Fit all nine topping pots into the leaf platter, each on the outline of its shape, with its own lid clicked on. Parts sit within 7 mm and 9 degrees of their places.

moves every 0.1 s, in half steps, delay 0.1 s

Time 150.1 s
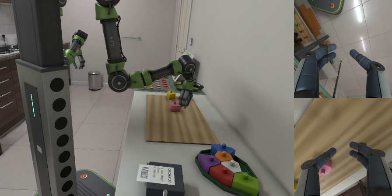C521 R557605511494600492441490420031t500475645i512523646m488523646e469569481 L373589628509599496412510547031t500525646i512476646m488476646e369570546

R461500656500478500500
R465498642500480500500
R473498606500484500500
R482498568
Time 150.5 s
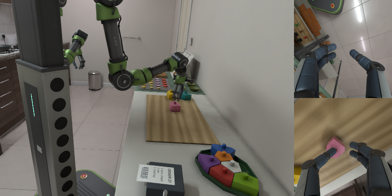C521 R551605535495599490451489414031t500475645i512523646m488523646e471568485 L373589628509599496412510547031t500525646i512476646m488476646e369570546

R492498532
R496498512
hold
hold
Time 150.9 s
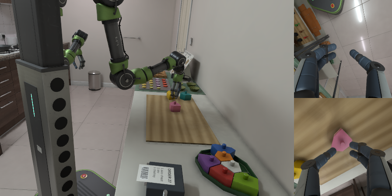C521 R550605539495599490452489413031t500475645i512523646m488523646e472568487 L373589628509599496412510547031t500525646i512476646m488476646e369570546

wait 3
R500500498
hold
R500500498
hold
hold
R500518498t500504500i500495500m500495500
R500536498502500502500
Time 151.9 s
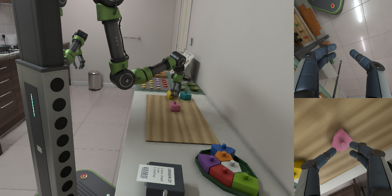C521 R550606539495599491452490413031t500475645i512523646m488523646e472568487 L373589628509599496412510547031t500525646i512476646m488476646e369570546

R498546498t500504500
R498542498t500504500i500495500m500495500
R498530498t500504500i500495500m500495500
R498518498t500504500i500495500m500495500
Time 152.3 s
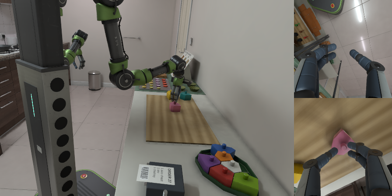C521 R550613539494599491452489413020t500480645i512518646m488517647e471568486 L373589628509599496412510547031t500525645i512476646m488476646e369570546

Rt500504500i500495500m500495500
Rt500504500i500495500m500495500
Rt500504500i500495500m500495500
Rt500504500i500495500m500495500
